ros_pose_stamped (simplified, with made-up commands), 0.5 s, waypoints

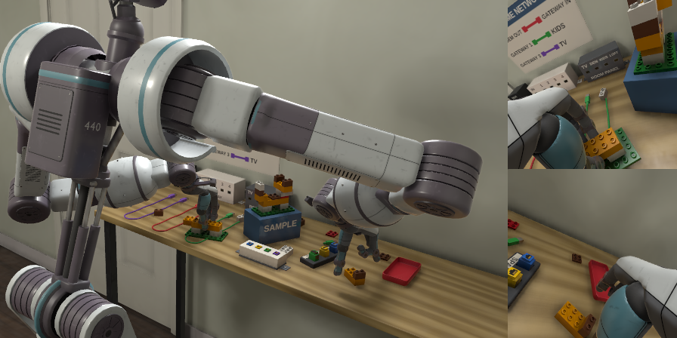R 568 -370 844, 4 -4 -100, 91 -40 5, 84, tips 21 -13 152, 22 129 153, 8 54 93. L 538 147 827, 6 -6 -100, -95 -29 -4, 25, tips 22 -36 152, 30 -81 154, 6 -81 153. Base. Camera -745 -894 1547, 79 53 -31, 57 -82 5
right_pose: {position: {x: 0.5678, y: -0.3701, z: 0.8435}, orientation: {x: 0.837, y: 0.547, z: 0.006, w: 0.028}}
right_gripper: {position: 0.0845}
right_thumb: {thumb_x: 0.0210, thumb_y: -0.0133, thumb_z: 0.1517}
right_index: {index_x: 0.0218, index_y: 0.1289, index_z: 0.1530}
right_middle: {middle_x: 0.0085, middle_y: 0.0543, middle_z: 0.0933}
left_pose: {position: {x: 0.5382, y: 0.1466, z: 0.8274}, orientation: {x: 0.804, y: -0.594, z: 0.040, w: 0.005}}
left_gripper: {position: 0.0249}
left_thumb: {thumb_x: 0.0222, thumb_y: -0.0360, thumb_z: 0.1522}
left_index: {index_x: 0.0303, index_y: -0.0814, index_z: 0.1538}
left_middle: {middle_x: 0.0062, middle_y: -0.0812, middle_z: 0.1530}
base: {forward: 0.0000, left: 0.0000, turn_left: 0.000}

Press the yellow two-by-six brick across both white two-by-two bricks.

right_pose: {position: {x: 0.5935, y: -0.3700, z: 0.8652}, orientation: {x: 0.820, y: 0.570, z: 0.026, w: 0.057}}
right_gripper: {position: 0.0599}
right_thumb: {thumb_x: 0.0218, thumb_y: 0.0061, thumb_z: 0.1532}
right_index: {index_x: 0.0215, index_y: 0.1151, index_z: 0.1541}
right_middle: {middle_x: 0.0084, middle_y: 0.0542, middle_z: 0.0939}
left_pose: {position: {x: 0.5381, y: 0.1465, z: 0.8270}, orientation: {x: 0.804, y: -0.594, z: 0.040, w: 0.006}}
left_gripper: {position: 0.0272}
left_thumb: {thumb_x: 0.0221, thumb_y: -0.0350, thumb_z: 0.1522}
left_index: {index_x: 0.0300, index_y: -0.0832, index_z: 0.1542}
left_middle: {middle_x: 0.0060, middle_y: -0.0829, middle_z: 0.1533}
base: {forward: 0.0002, left: 0.0001, turn_left: 0.000}
